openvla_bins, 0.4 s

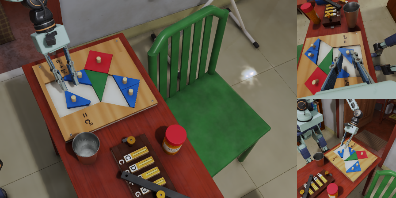R -265 -58 1130, 26 85 45, -79 46 -41, 31. Camera 1057, 11 -49 -86

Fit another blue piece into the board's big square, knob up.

127 131 128 115 149 141 56
